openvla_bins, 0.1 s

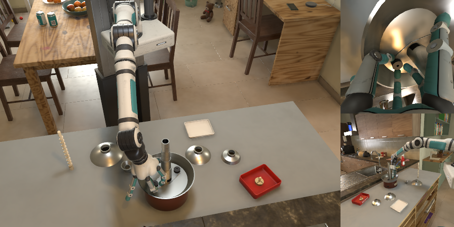R -61 267 1178, 29 72 63, 69 30 -66, 31, tips 0 -23 146, 106 -34 135, 14 19 147, -13 20 147, -108 -35 134. Base. Camera 1096, 0 -74 -67

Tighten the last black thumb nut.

128 128 128 128 128 128 53 128 128 128 129 128 127 128 128 128 128 128 128 128 128 128 128 128 128
